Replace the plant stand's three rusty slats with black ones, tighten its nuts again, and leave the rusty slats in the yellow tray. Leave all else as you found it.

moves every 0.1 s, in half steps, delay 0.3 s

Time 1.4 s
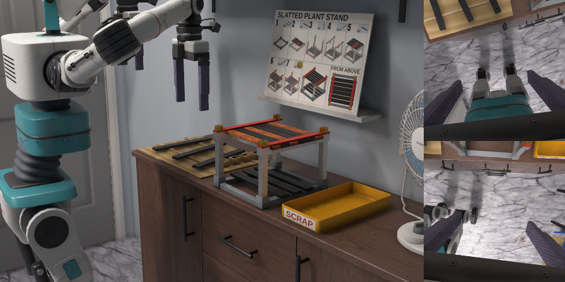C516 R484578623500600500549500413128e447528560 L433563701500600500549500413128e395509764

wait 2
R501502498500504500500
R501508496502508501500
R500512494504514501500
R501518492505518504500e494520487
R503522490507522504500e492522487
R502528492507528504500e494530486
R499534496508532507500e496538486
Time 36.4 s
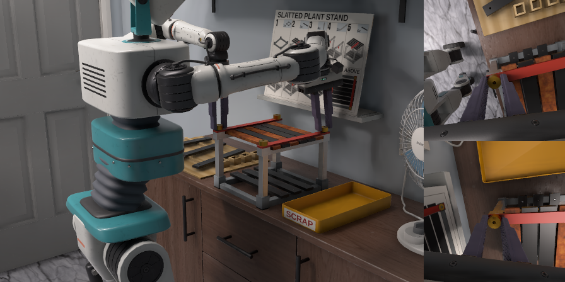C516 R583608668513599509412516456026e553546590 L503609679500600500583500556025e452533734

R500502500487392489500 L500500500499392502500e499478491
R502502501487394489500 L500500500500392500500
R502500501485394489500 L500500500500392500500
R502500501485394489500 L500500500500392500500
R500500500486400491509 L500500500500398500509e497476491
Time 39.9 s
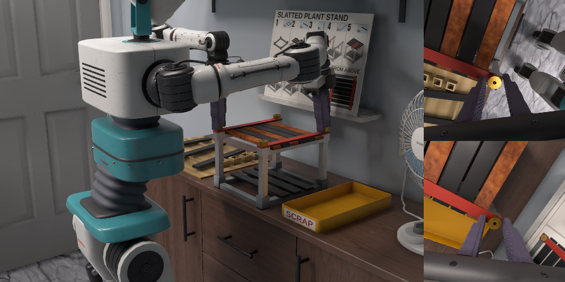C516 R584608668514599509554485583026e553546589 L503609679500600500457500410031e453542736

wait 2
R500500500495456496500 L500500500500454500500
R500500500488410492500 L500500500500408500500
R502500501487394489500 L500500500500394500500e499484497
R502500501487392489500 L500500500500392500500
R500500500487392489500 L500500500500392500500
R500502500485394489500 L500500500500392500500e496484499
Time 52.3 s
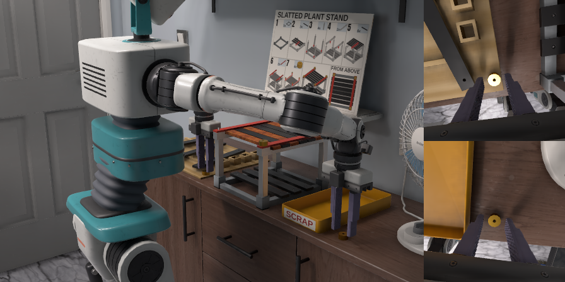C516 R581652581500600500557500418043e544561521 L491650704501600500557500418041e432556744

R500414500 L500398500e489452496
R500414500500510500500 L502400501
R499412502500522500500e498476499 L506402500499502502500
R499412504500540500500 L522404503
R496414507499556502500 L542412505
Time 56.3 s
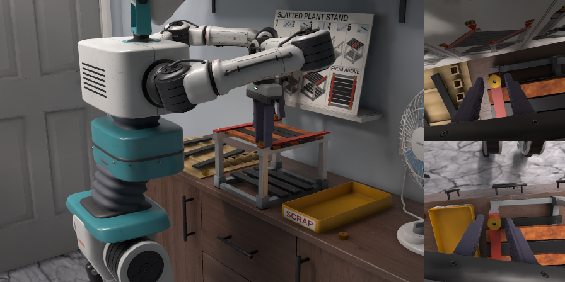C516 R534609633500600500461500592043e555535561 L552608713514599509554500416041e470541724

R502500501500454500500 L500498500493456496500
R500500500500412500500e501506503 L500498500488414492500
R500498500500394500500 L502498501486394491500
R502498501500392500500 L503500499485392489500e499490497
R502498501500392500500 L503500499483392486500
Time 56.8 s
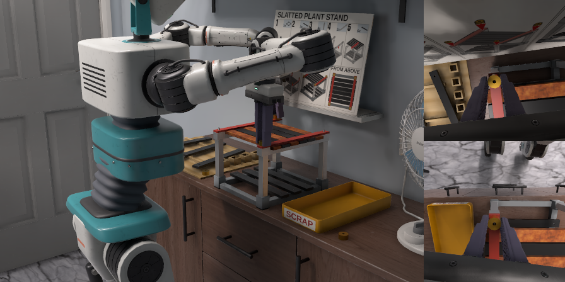C516 R534609633500600500448500585024e555536561 L552608713514599509565498424025e470541724

R500500500500390500500 L503500499483392486500
R500500500502390501500e501506498 L503500499483392486500
R500498500502392501500 L503500499486394485500
R500498500502392501500 L502500501486392485500
R500498500500392500500 L502500501485392487500
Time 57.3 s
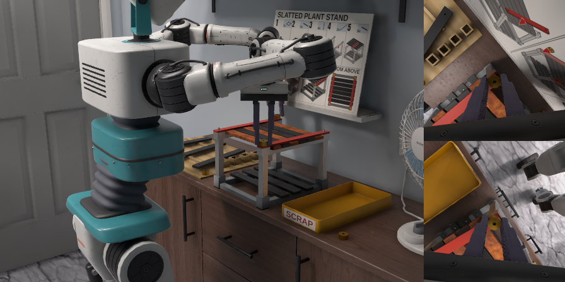C516 R534609634500600500400500499024e556540562 L552608713512599509598487517025e471539722

R499500502500392500500 L501500503487394488500
R500500500500390500500e502508501 L501500503487392489500e499486497
R500498500502390501500 L502500501487392489500
R500498500502392501500 L500500500487392489500
R499498502500392500500 L500502500484392491500
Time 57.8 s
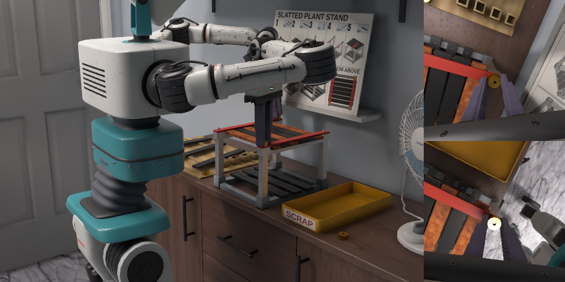C516 R534609634500600500449500414024e557543562 L552608713514599509535487593025e470538723

R499498502500390500500e501502498 L500502500484394491500
R500500500500390500500 L501500498485394489500
R500500500500392500500 L501500498485392489500
R500500500500392500500 L501500498483392488500
R500498500500398500510 L503500499483400486510
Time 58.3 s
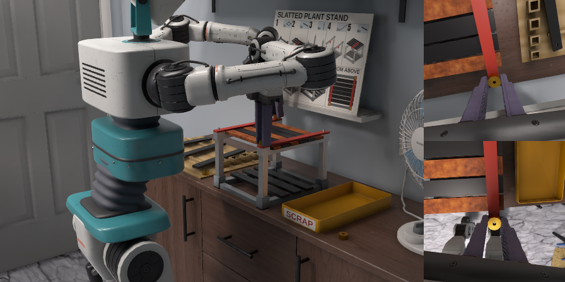C516 R534609634500600500540500408024e557545562 L552608713513599509445499584024e470536722

R500500500500434500500 L503500499488434490500
R500500500500480500500 L504500499496480494500
R500500500500538500500e499490497 L502502501504538499500e494496506
R500500500500586500500 L499500502511584506500
R500500500500604500500 L499498502514602509500
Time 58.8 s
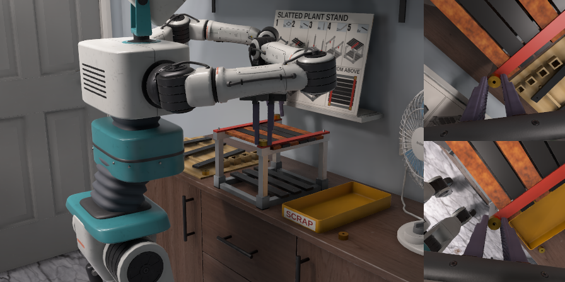C516 R534609634500600500599500484024e557548562 L552608713512599509401512499034e470535721

R500500500500608500500 L500500500516606509500
R500500500500608500500e499488497 L500502500516608509500
R500500500499608502500 L500502500515608511500
R500500500499608502500 L500500500513606511500
R501500498500608500500 L500498500514606509500
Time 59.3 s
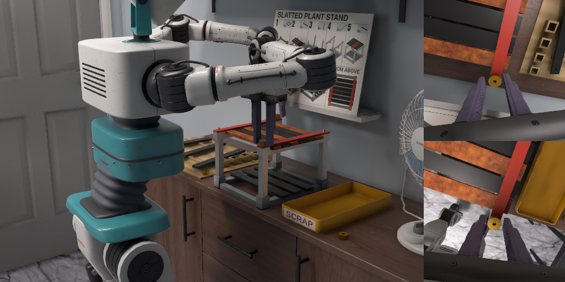C516 R534609634500600500572500430034e557546562 L552608713514599509418506557034e470535722

R500500500501608498500e498486499 L499500502516606509500
R500498500500608500500 L500500500516608509500
R500500500500608500500 L501500498513608511500
R500502500500610500500e498490499 L500502500515606511500
R499500502500608500500 L500500500516606509500
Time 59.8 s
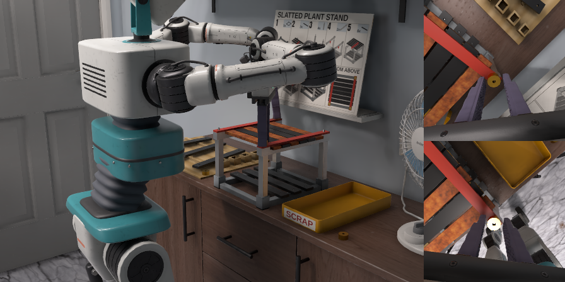C516 R534609633500600500467500406034e557543562 L552608713514599509516488598034e470537723

R500498500500608500500 L500500500514606509500
R500500500500608500500e497484497 L500500500515606511500
R500500500500608500500 L500500500515608511500
R500500500500608500500 L500500500516608509500e500498500
R500500500500608500500 L499500502516606509500
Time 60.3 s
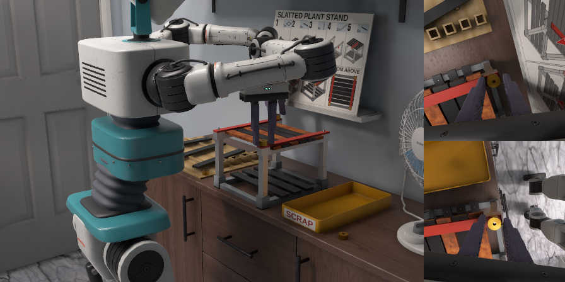C516 R534609634500600500402500481034e556540562 L552608713514599509592484535034e470539724

R500500500500608500500 L500498500514606509500
R500500500500608500500e496482501 L500500500513606511500
R500500500500608500500 L500502500515606511500
R500500500498602499489 L501500498516600509489
R500500500500566500500 L500500500509566505500
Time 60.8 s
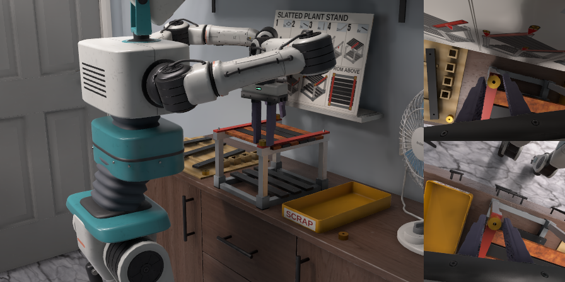C516 R534609634500600500426500567034e555537561 L552608713514599509584493446034e469540724

R500498500500528500500 L499500502503528503500
L500500500502508501500
R500500500
R500500500500500500500
hold
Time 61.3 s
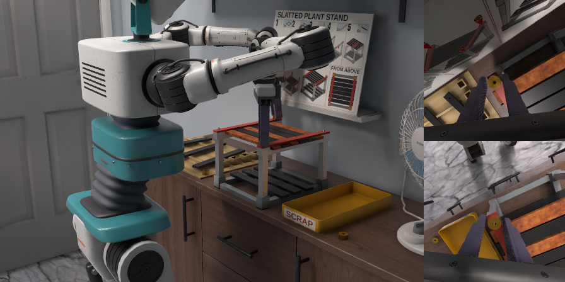C516 R534609634500600500498500600034e555534561 L552608713514599509519506402031e470541724

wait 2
R500500500500454500500 L500500500493454496500
R500500500500408500500 L500500500488410492500
R500500500500394500500e502510501 L500500500484394491500
R500500500500392500500 L500500500484392491500e499492497
R500500500500392500500 L500500500484394491497
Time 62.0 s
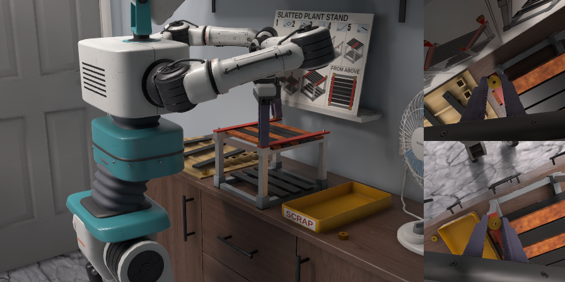C516 R534609634500600500495500600026e555534562 L552608713514599509522506403025e470541724

R500500500500392500500 L501498498485394489500
R500500500500390500500 L501500498485392489500
R500500500500390500500e503510499 L502500501485392489500
R500500500502392501500 L502500501485394489500
R500500500500392500500 L502500501485394489500
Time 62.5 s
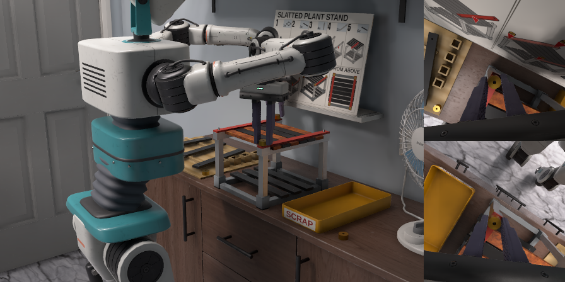C516 R534609634500600500413500549026e556538562 L552608713513599509594491466026e470539723

R502500501500392500500e502508501 L502500501485394489500e498490499
R502500501500392500500 L502500501485392489500
R500500500500392500500 L500500500487392489500
R500500500500392500500 L500500500487394489500
R500500500500392500500e502510501 L500500500485394489500
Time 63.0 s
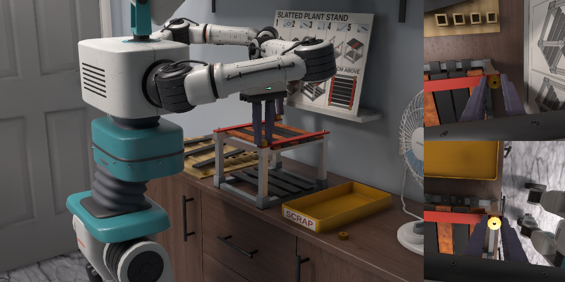C516 R534609634500600500420500441026e556541562 L552608713513599509569485571026e470538723

R500500500500392500500 L500502500485392489500
R502500501500392500500 L500502500484392491500
R502500501500392500500e501504498 L502502501484394491500
R500500500500392500500 L502500501486394491500
R500500500500390500500 L500500500486392491500e502486492
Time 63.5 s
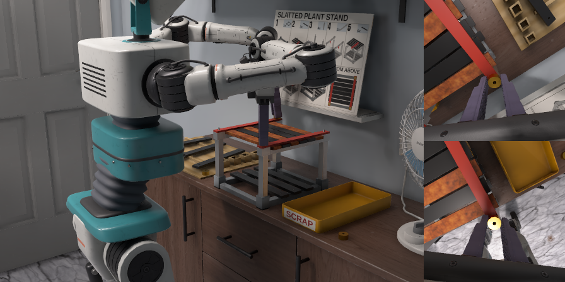C516 R534609634500600500510500400026e557544562 L552608713514599509473495596025e469537723

R500500500500390500500 L500500500485392489500
R500500500500398500509 L500500500485400489508
R500500500500434500500 L500500500490436493500
R500502500500480500500 L502500501497480497500
R500502500500538500500 L502500501505536504500
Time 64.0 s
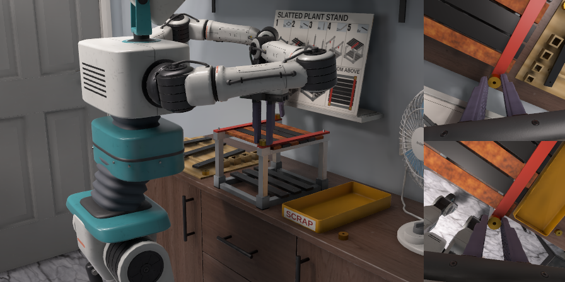C516 R534609634500600500586500449026e557546562 L552608713513599510407509536026e470534722

R500500500500586500500e498486499 L502500501512584508500
R502498501500606500500 L500502500514604509500
R500500500500608500500 L498500499514606509500
R500500500500608500500 L500500500516608509500
R500500500500608500500 L502500501516608509500
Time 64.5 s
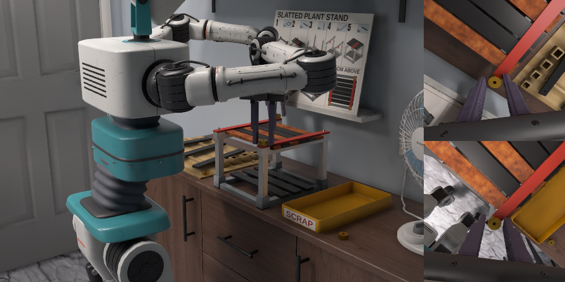C516 R534609634500600500593500464035e557546562 L552608713513599509403511520034e470535722

R500500500500608500500e497486501 L500500500514606509500
R500500500499608502500 L499500502514606509500
R500500500500608500500 L500500500516608509500
R500500500500608500500 L500500500515606511500
R500500500500608500500e498486499 L500500500515606511500e501500498
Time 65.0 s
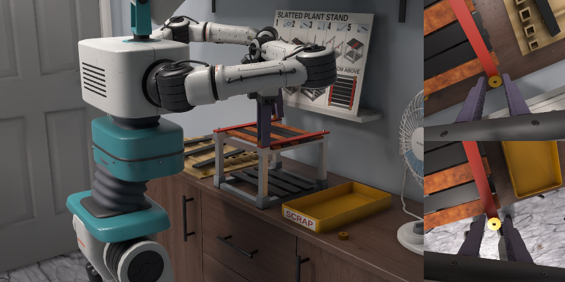C516 R534609634500600500507500400035e557544562 L552608713514599509476495597034e470537723

R500500500500608500500 L500500500516606509500
R500500500500608500500 L500500500516608509500
R498500499500608500500 L500500500513608511500
R500500500500608500500e496484499 L500500500513606511500
R500500500500608500500 L500502500516606509500
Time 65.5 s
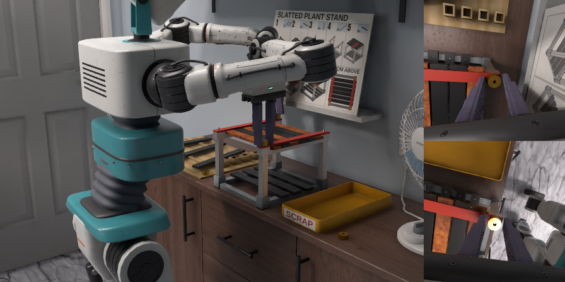C516 R534609634500600500418500443035e556541562 L552608713514599510570483569034e470538723

R500500500500608500500 L500500500516606509500
R500500500500608500500 L500500500516606509500
R500500500500608500500e496482501 L500500500515608511500
R500500500500608500500 L500500500515608511500
R500498500500608500500 L500500500514606509500
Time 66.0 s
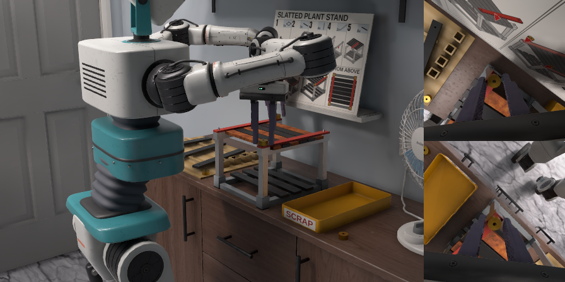C516 R534609634500600500409500541035e556538561 L552608713514599509596489474034e470540724

R500500500500602500489 L500500500514600509490e497498501
R499500502500566500500 L500500500510566507500
R500500500500520500500 L501500498503520503500
R500500500500462500500 L500500500495462496500
R500500500500416500500 L500500500488416492500
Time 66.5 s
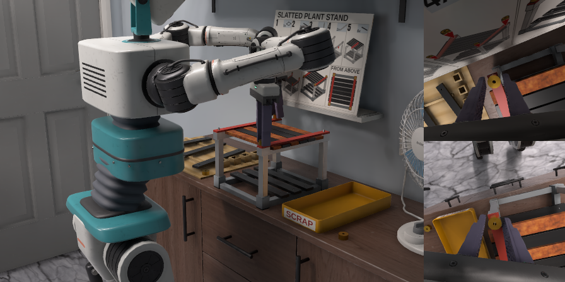C516 R534609634500600500487500599035e555534561 L552608713514599509529504405034e469541724

R500500500500396500500e502508501 L500500500484396491500
R500500500500392500500 L500500500484392491500
R500500500500392500500 L500498500487392489500
R500500500500392500500 L500500500487394489500
R500500500500392500500 L500500500485394489500e498490499
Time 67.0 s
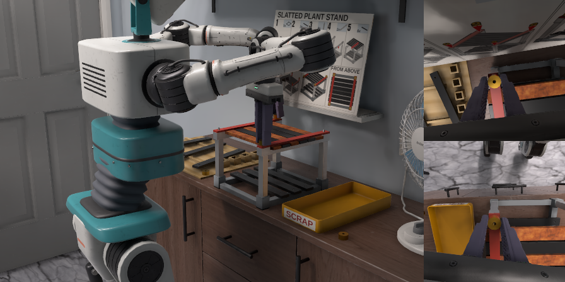C516 R534609634500600500448500585025e555535561 L552608713514599509565498424025e470540724

R500500500500390500500 L500500500483392488500
R502500501502390501500e501506498 L500500500485392489500
R502500501502392501500 L500500500484394491497
R500500500500392500500 L500500500484394491500
R500500500500392500500 L502500501485394489500
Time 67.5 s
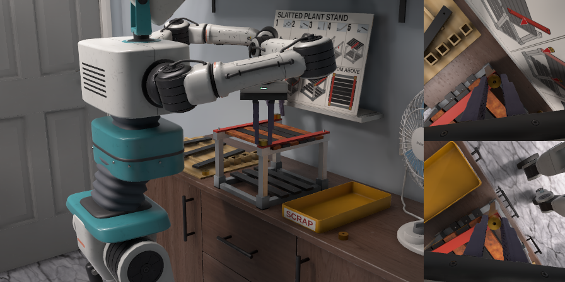C516 R534609634500600500400500509025e556539562 L552608713514599510599486507026e470539723

R500500500500392500500 L502500501485392489500
R500500500500392500500 L500500500485392489500
R500500500500392500500e502508501 L500500500487394489500
R500500500500392500500 L500502500486394491500
R500500500500392500500 L500502500484392491500e502488494
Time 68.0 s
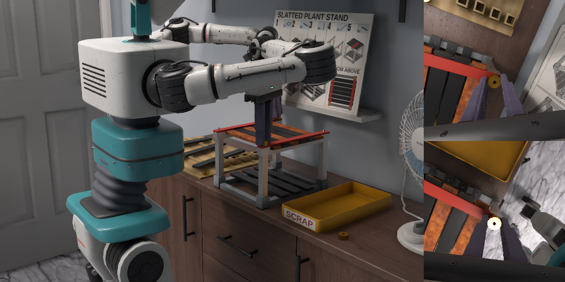C516 R534609634500600500450500413025e557543562 L552608713514599509534487593025e470538723

R502500501500392500500e501504498 L500500500485392489500
R502500501500392500500 L500500500487394489500
R500500500500392500500 L502500501484394491500
R500500500500390500500 L502498501484394491500
R500500500500398500509 L500500500487400489509
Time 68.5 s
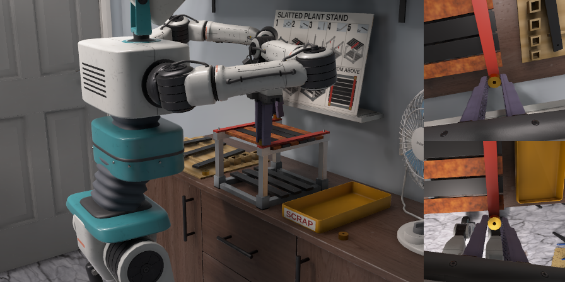C516 R534609634500600500540500408025e557545562 L552608713514599509445500584025e469535722

R500500500500434500500e500500500 L500500500492434493500
R500500500500472500500 L500500500495472496500
R500500500500492500500 L502500501499492497500
R500500500500498500500
L500500500500500500500
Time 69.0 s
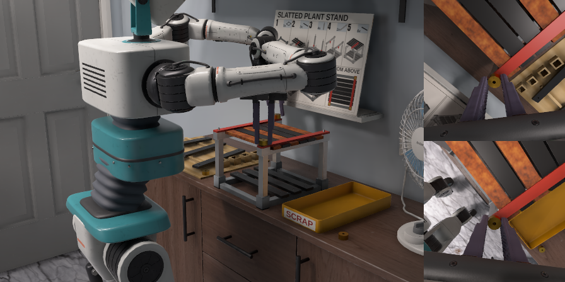C516 R534609634500600500599500484025e557547562 L552608713513599509401513500025e470534722

hold
hold
hold
R500502500500546500500 L500500500507546504500
R500502500500592500500 L500500500512590508500
R500500500500608500500 L500500500515606511500
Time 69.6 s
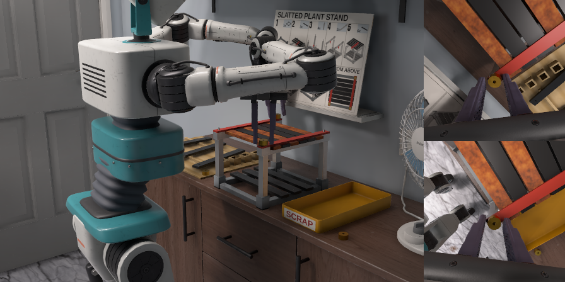C516 R534609634500600500599500488034e557547562 L552608713514599509401514496034e470534722

R500498500500608500500e498486499 L500500500516606509500
R500500500500608500500 L501502498514606509500
R500500500500608500500 L500500500513608511500
R500500500500608500500 L500500500515608511500
R500500500500608500500e498488499 L500500500516606509500
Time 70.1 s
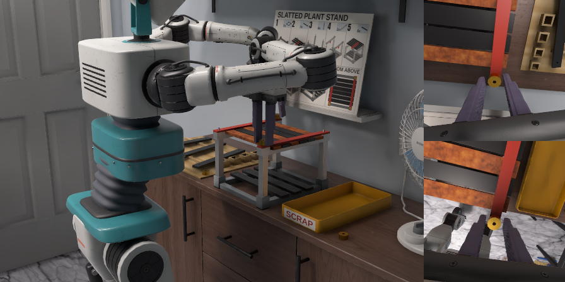C516 R534609633500600500556500417034e557545562 L552608713514599509431503572034e470536722

R500500500500608500500 L500500500514606509500
R500498500500608500500 L500500500514606509500
R500500500500608500500 L500500500516606509500e500498500
R500500500500608500500 L500500500516608509500
R500500500500608500500e497482497 L500500500516608509500
